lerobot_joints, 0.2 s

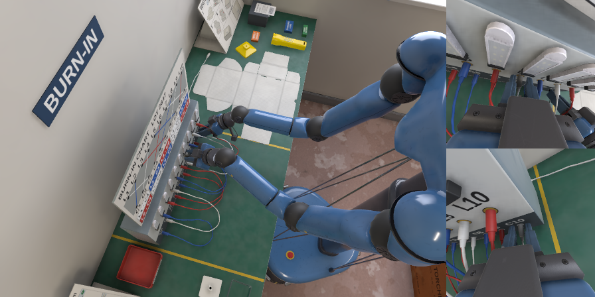R joints 2 15 71 22 -42 -5, 685 -181 842, 71 22 -67, 0 -95 -31, 22. L joints -24 22 78 -11 -54 33, 683 -20 928, 71 -15 -69, 0 -98 22, 22. Torso joints 726. Base. Camera 437 434 2066, 10 -42 -90, -96 -27 2
{"right_j1.pos": 2.0, "right_j2.pos": 15.5, "right_j3.pos": 70.8, "right_j4.pos": 21.5, "right_j5.pos": -42.1, "right_j6.pos": -4.7, "right_grip.pos": 23, "left_j1.pos": -24.4, "left_j2.pos": 21.8, "left_j3.pos": 77.6, "left_j4.pos": -10.8, "left_j5.pos": -54.0, "left_j6.pos": 32.6, "left_grip.pos": 23, "t1.pos": 725.9, "forward.pos": 0.0, "left.pos": 0.0, "turn_left.pos": 0.0}

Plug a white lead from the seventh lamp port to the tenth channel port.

{"right_j1.pos": 2.1, "right_j2.pos": 14.8, "right_j3.pos": 72.4, "right_j4.pos": 21.2, "right_j5.pos": -43.1, "right_j6.pos": -4.3, "right_grip.pos": 23, "left_j1.pos": -24.4, "left_j2.pos": 21.4, "left_j3.pos": 78.5, "left_j4.pos": -10.8, "left_j5.pos": -54.5, "left_j6.pos": 32.5, "left_grip.pos": 23, "t1.pos": 725.9, "forward.pos": -0.2, "left.pos": 0.1, "turn_left.pos": 0.0}
